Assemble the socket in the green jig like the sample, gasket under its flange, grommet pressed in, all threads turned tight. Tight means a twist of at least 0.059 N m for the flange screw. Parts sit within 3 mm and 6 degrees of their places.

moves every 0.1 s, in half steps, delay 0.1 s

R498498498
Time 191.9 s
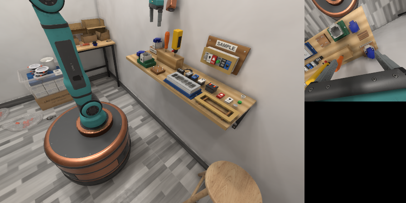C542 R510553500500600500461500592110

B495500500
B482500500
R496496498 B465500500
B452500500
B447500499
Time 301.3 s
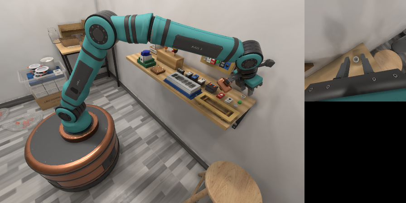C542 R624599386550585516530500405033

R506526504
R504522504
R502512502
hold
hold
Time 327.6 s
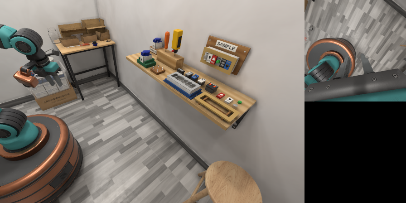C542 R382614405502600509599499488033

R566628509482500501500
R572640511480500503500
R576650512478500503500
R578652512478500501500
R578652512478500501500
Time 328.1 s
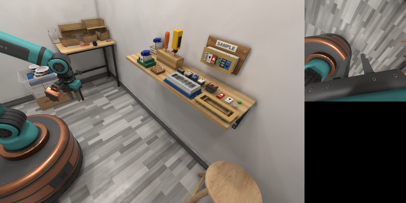C542 R398645407499600494599500488033

R578652512478500501500
R576650512480500501500
R575646514480500501500
R573644514480500501500
R576642512480500501500
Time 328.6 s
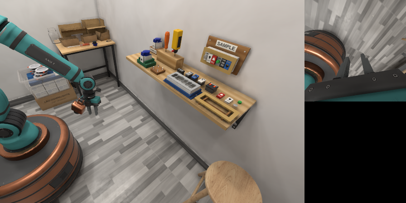C542 R415677409497598479599500488033

R574644512480500501500
R574644512480500501500
R575646514478500501500
R577646514478500501500
R578648512478500501500
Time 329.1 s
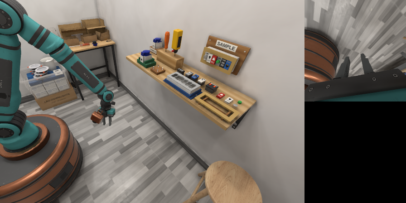C542 R431709412495593464599500488033

R578648512478500501500
R578650512478500501500
R579650514478500501500
R579650514480500501500
R579648514480500501500
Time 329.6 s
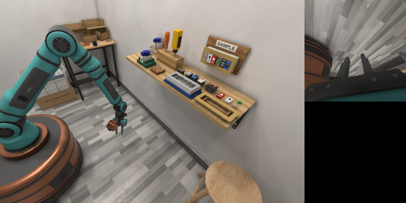C542 R448742414493586449599501487033

R579648514480498501500
R579648514478498501500
R579650514478500501500
R579648514478500501500
R577646514480500501500
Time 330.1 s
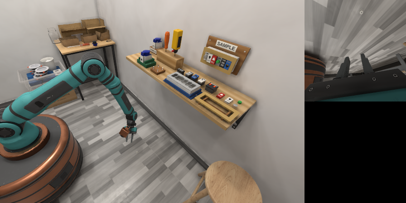C542 R465775417491576436599501487033

R573644514480498501500
R562634511484498499500
R544622508488498499500
R526600503
R514582503
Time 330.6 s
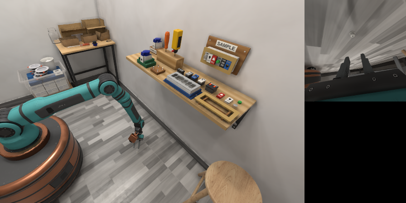C542 R477804419491568427599501488033

R506554500500500498500
hold
hold
hold
hold
hold
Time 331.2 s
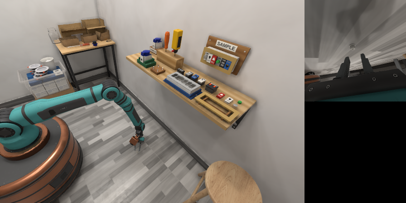C542 R478811419491568427599500488033

R498510500
R498522498
R496534498
R498532496500500500497
R498526498
R498518498
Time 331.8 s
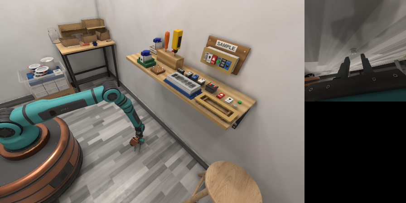C542 R477816419491568427599500488030

hold
R500502500
hold
R500498500500500500495
hold
hold
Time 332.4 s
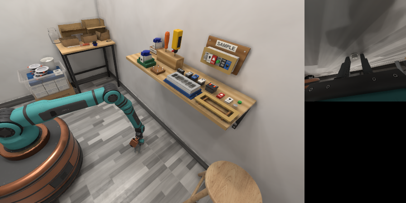C542 R477819418491568427599500488025

R500496500500500500495
hold
R500498500500500500495
R500498500
R500498500500500500495
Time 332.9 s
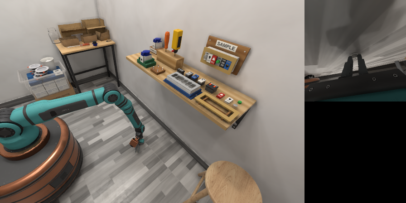C542 R477818418491568427599500488015

hold
R500498500500500500495
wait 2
R500490500508500502500
R500482500518500505500
R502476498534502510500
R500480498545504514500
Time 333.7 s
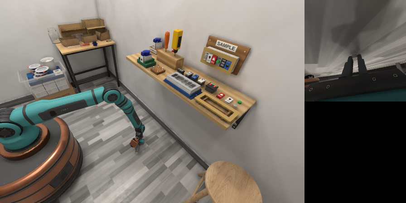C542 R477817419489574433599504488015

R500484496557506515500
R498490498563508515500
R500492496568510509500
R500494498568512505500
R500496498564512497500
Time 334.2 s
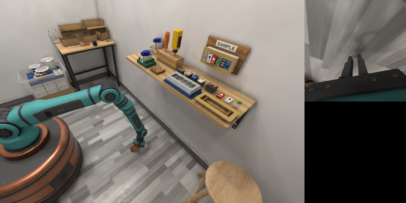C542 R477815418479594473598518488015

R500498500561510491500
R500500498553508489500
R500500498543506488500
R502500498537506490500
R498500500533504490500
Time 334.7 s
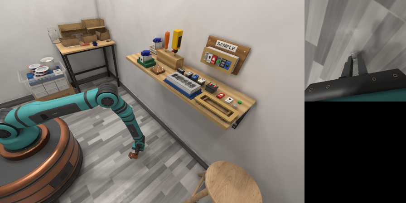C542 R477815418486598510598515488015

R500502500533504490500
R500502500531504487500
R500504500531504485500
R500504502531502485500
R500506500535502484500
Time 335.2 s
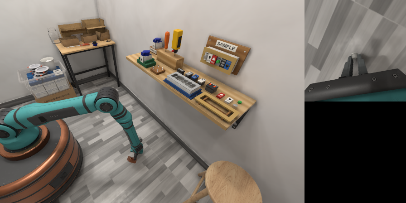C542 R477816418495594533599509488015

R500506502541502482500
R502510500537502482500
R502514500527502485500
R502512500514502491500
hold
